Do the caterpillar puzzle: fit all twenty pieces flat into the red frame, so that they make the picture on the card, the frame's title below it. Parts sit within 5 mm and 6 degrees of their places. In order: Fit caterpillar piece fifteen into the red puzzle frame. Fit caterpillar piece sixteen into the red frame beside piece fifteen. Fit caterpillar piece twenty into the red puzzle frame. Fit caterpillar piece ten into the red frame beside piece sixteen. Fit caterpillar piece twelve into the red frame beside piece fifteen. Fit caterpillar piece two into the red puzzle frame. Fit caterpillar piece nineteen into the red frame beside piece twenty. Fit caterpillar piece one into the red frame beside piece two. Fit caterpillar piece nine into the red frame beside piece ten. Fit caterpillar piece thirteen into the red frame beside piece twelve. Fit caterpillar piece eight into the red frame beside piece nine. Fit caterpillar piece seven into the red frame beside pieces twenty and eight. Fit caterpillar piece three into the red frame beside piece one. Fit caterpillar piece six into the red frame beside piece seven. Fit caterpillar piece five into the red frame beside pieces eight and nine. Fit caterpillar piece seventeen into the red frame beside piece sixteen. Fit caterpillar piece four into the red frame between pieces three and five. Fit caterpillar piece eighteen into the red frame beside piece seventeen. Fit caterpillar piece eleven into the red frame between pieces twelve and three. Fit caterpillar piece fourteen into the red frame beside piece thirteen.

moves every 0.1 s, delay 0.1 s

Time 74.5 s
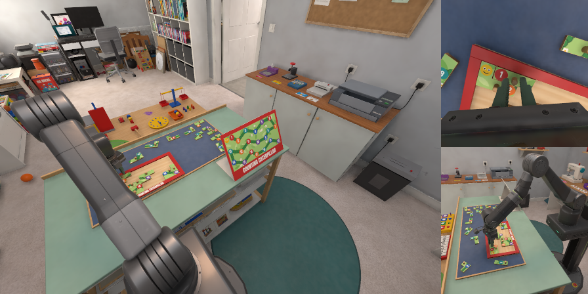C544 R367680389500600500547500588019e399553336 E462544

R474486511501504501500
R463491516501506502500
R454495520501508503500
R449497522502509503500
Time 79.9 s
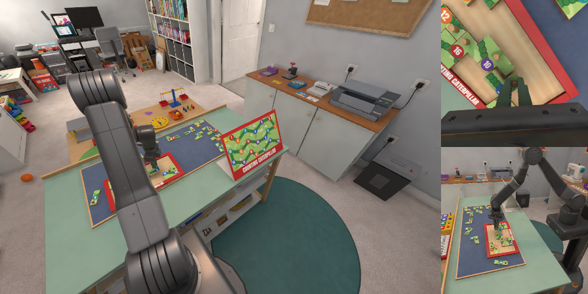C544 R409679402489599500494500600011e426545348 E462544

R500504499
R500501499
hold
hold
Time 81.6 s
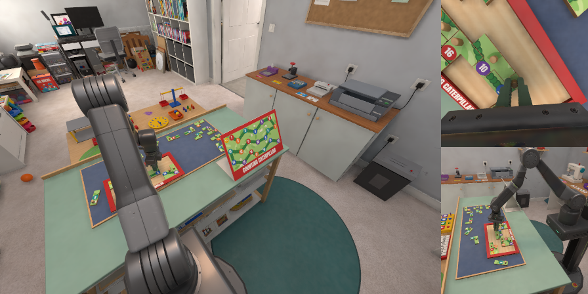C544 R409684402489599500494500600011e424549351 E462544

R500500499
hold
R500500499500500500510
R500500499500500500509
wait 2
R500498500
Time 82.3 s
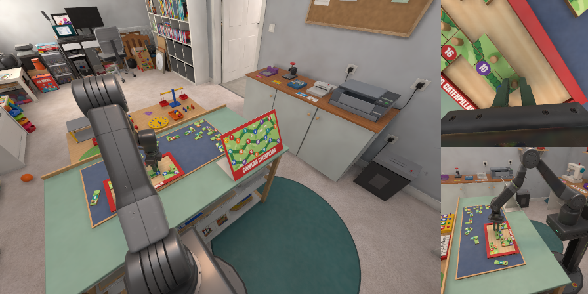C544 R409685402489599499494500600020e424549351 E462544

R501490499
R500483500500500500506
R496479502501500499500
R489481505
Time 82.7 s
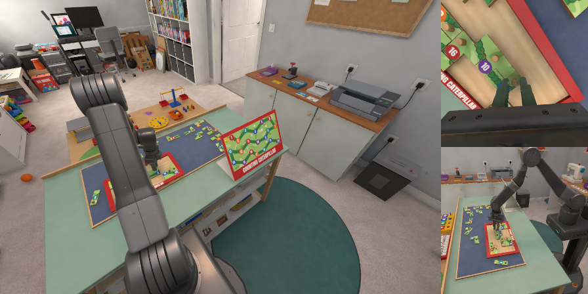C544 R409681402489599499494500600020e425546350 E462544

R479485511500499498500
R470490517500498497500
R463495522500498497500
R459498523500498497500
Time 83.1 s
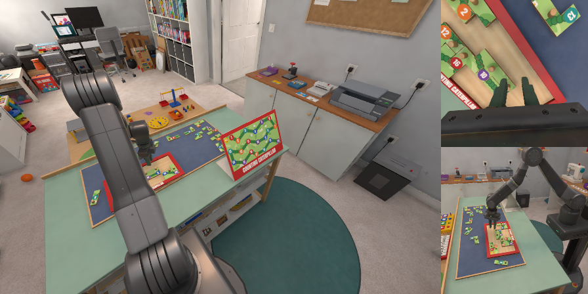C544 R400675407492600500492500600026e421546348 E462544

R457500524500498497500
R458502524501498497500
R463504521501498497500
R470506516501498498500
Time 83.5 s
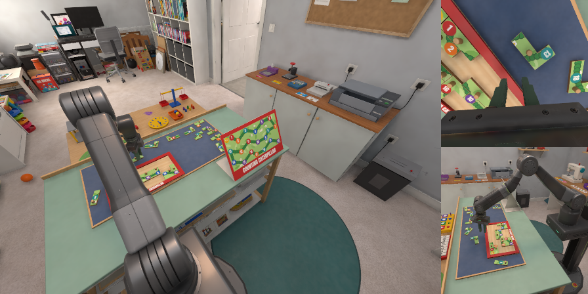C544 R382675418497600500489500599026e411558350 E462544

R480509511
R489510507500499499500
R495507503
hold
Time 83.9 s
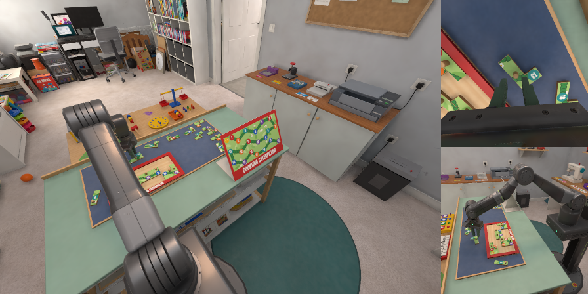C544 R373679423500600500487500599026e406569353 E462544

hold
hold
R500504499
R500508499
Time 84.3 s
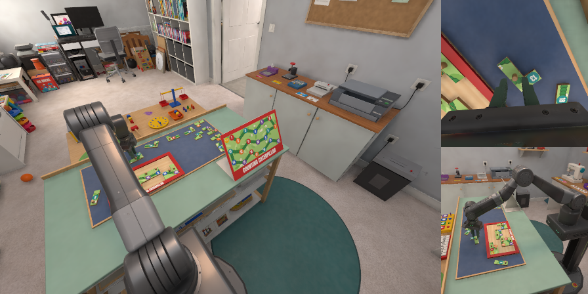C544 R372679423500600500487500599026e405570353 E462544

R500511499
R500511500
R501510500
R501507499
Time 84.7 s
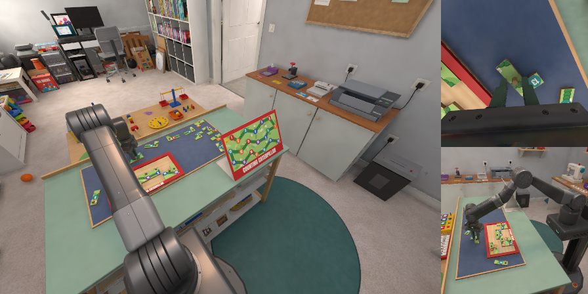C544 R372684423500600500487500599026e404572354 E462544

hold
hold
R500499500500500500475
hold
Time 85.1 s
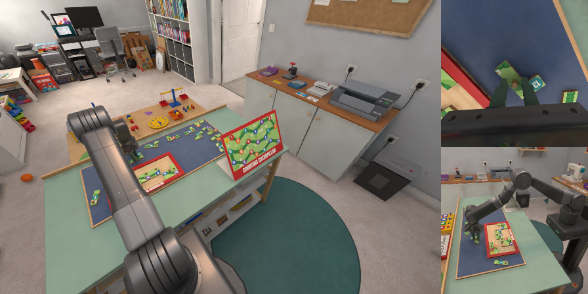C544 R372686423500600500487500599026e404574355 E462544

hold
hold
hold
hold
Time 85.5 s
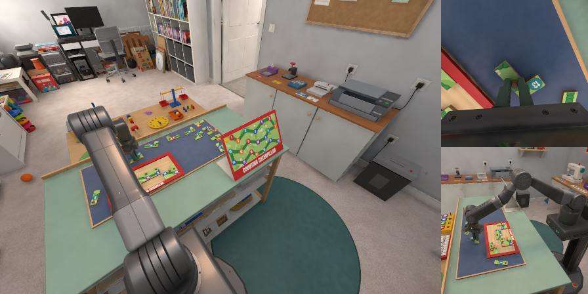C544 R372686423500600500487500599011e404574355 E462544

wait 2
R501490499
R501480498
R501475493501496500500
R501477486500490500500
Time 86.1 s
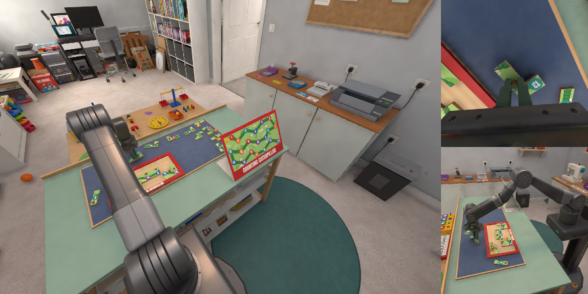C544 R372681423500600500486500599011e405569353 E462544

R501482474500481500500
R501488462500472500500
R501492453500466500500
R502495448499462500500
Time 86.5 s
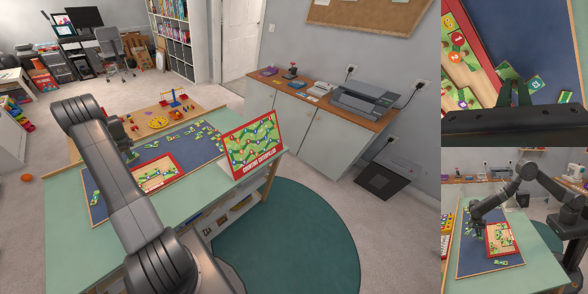C544 R373675413500600500461500592011e405559347 E462544

R503498447499460499500
R502499447500460499500
R501500446500460500500
R502501447499461500500
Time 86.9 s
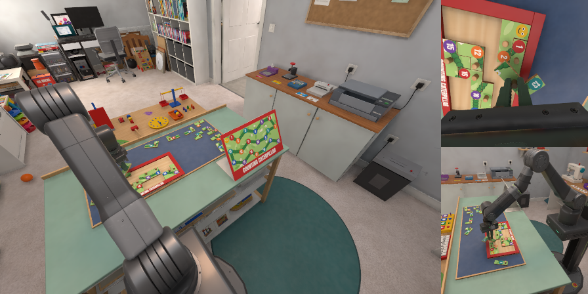C544 R373674388501600500413500549011e404545332 E462544

R503503454499466500500
R502505464500473500500
R501507475500481500500
R501509484500488500500
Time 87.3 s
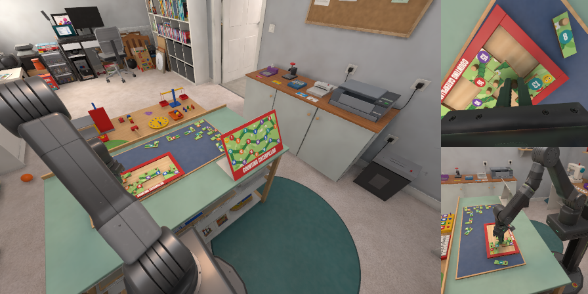C544 R374675372501600501400501508011e403541326 E462544

R501511493
R501512498
R501509500
R501504500
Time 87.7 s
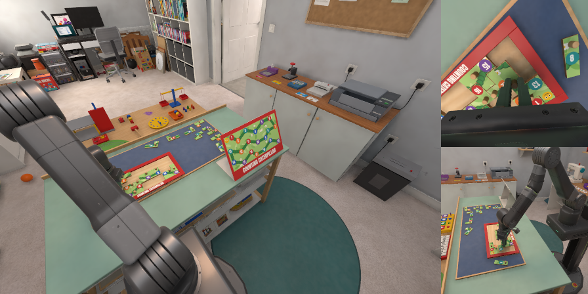C544 R374681367501600500400501497011e400544326 E462544

R501501499
hold
hold
hold
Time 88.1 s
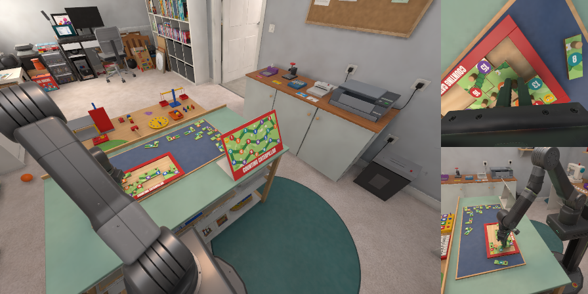C544 R374681367501600501400501498011e400544326 E462544

hold
hold
R501499501
hold
hold
R501500499
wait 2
R501501499500499500500
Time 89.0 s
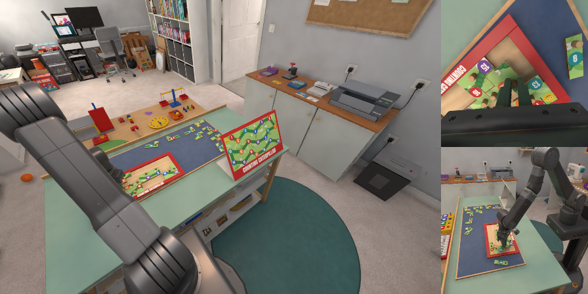C544 R374681368501600501400501498011e400544326 E462544

R501503499
R501505500
R500505500
R500505500
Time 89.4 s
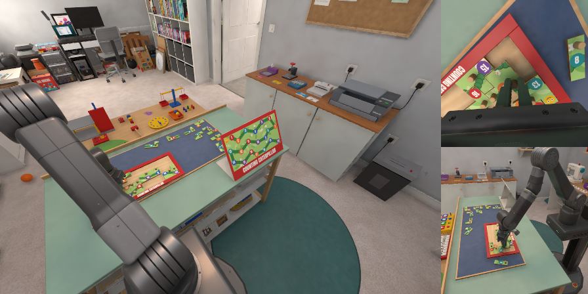C544 R374683367501600500400501497011e399545327 E462544

R500503500
R501502500
hold
R501500499
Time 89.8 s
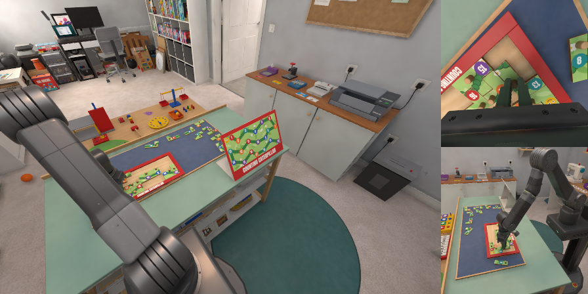C544 R374685368501600501400501497011e398546327 E462544

hold
R501500499500500500510
R501500499500500500509
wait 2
R501498500
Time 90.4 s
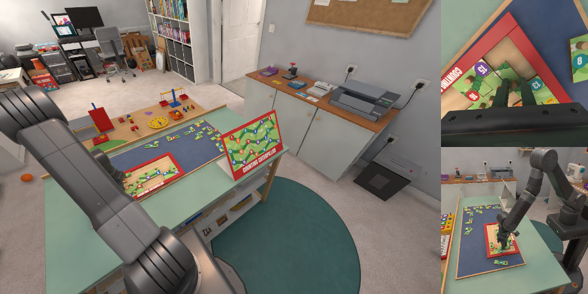C544 R374685367501600500400501497020e398546327 E462544

R501490500
R500482499500500500506
R493479495
R484481491500498500500
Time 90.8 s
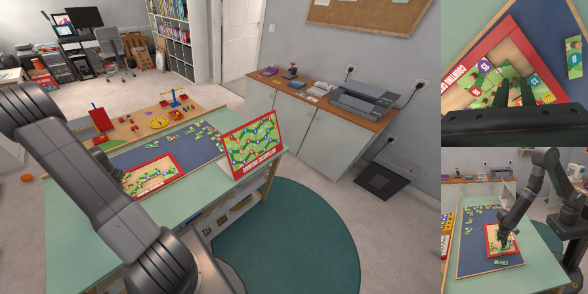C544 R373680367501600500400501497020e400544326 E462544

R469486483500497500500
R457492476500496501500
R453499473499495501500
R458505476499495500500
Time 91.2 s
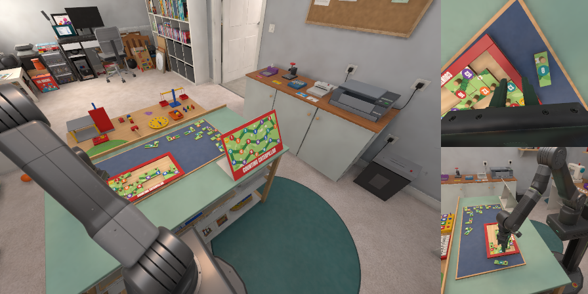C544 R359675359500600501400500492026e396542319 E462544

R470509483500497500500
R482511489500498501500
R492507495
hold
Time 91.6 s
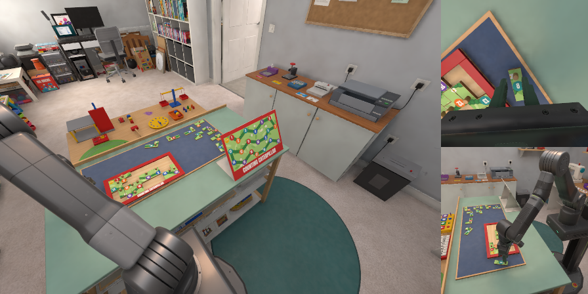C544 R347680353500600500401500487026e388548314 E462544

hold
hold
hold
R501503500
R502508500
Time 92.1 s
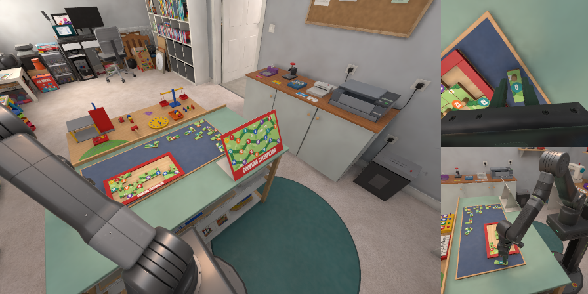C544 R347680353500600500401500487026e388548314 E462544

R502512499
R501512499
R501509500
R501506500
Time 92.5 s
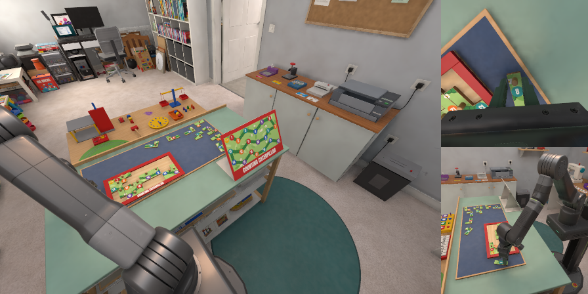C544 R347684353500600500401500487026e386551315 E462544

hold
hold
R501499500500500500475
hold
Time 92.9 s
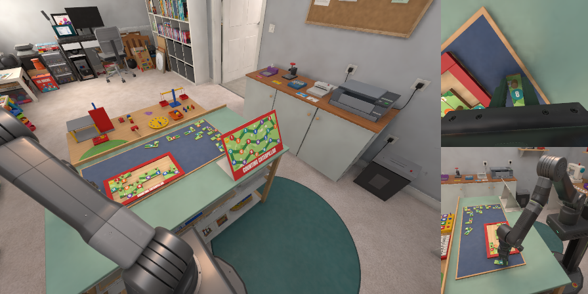C544 R347686353500600500401500487026e386552315 E462544

hold
hold
hold
hold
R501490500
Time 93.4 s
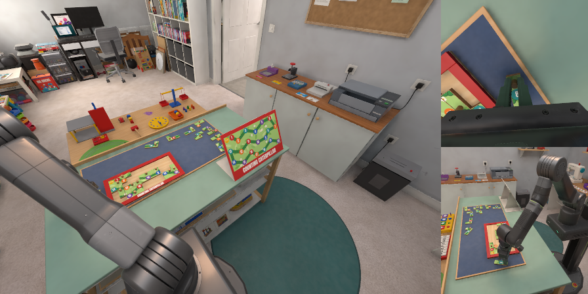C544 R347686353500600500401500487011e386552315 E462544

R502481500500501500500
R505476503500505500500
R510477509500511500500
R519482517500522500500
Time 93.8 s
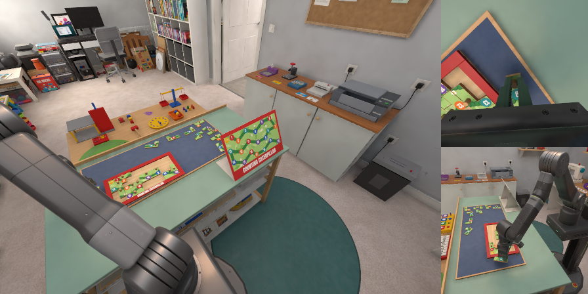C544 R348679354500600500400500492011e389548314 E462544

R527488524500533500500
R533492530500541500500
R537495534500544500500
R539497535500546500500
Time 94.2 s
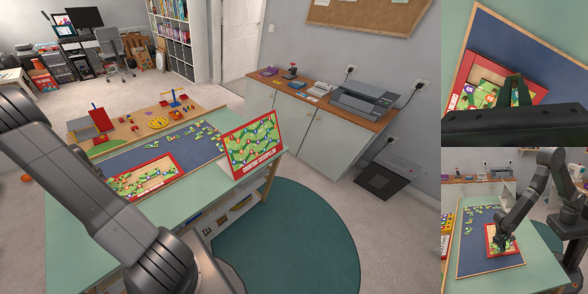C544 R360674365500600500409500542011e396543319 E462544

R538497535500547500500
R538498534500547499500
R538499534500546499500
R538499534501546500500
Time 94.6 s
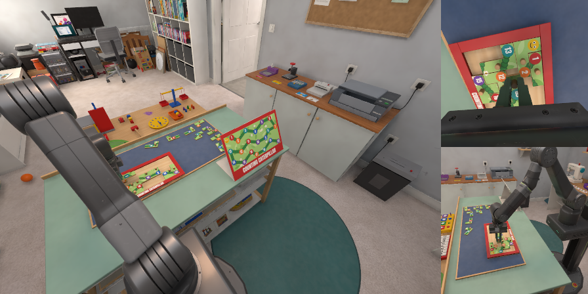C544 R378673382500600499466501594011e406542332 E462544

R538499535501547500500
R538500535500547500500
R538501534500546500500
R538501534500546500500
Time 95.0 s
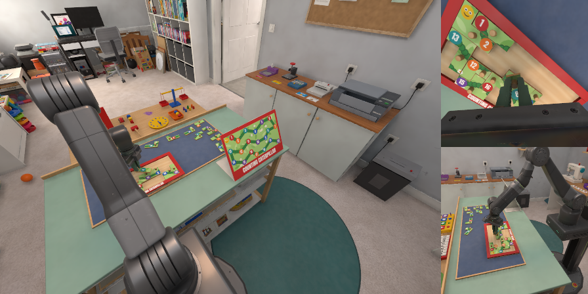C544 R392673395499600500526501597011e413543339 E462544

R537502533500546499500
R533503529500540499500
R526504523501532500500
R518507515501522500500
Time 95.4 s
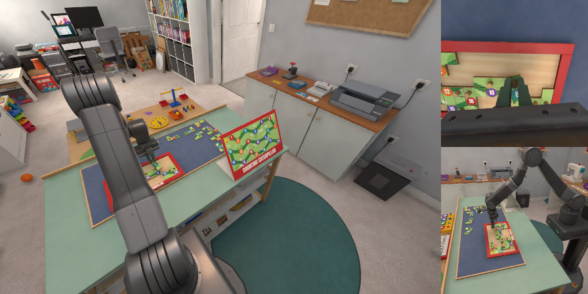C544 R407675408500600500578500563011e422546348 E462544

R511509509500514500500
R504511504
R501512500500502500500
R500509499
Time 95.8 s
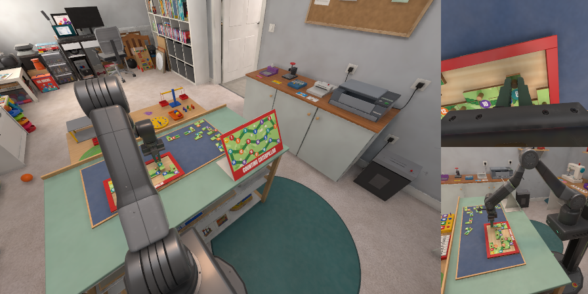C544 R411679412500600500588501548011e424550352 E462544

R500504499
hold
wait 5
R500499498
hold
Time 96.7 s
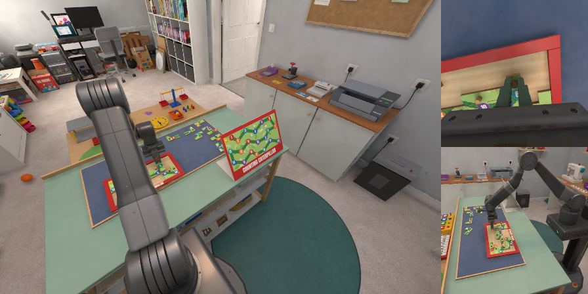C544 R411681412500600500588500548011e423552353 E462544

hold
hold
R500501500
R500503500
R500505499
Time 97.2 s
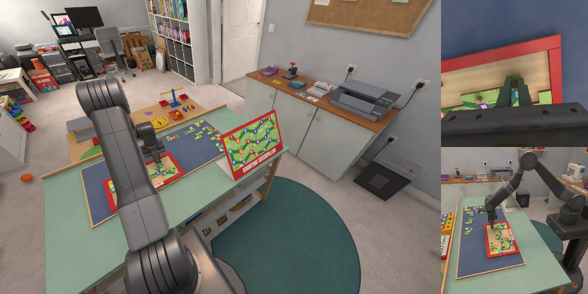C544 R411682412500600500588500548011e423552353 E462544

R500506499
R500505499
R500503499
hold
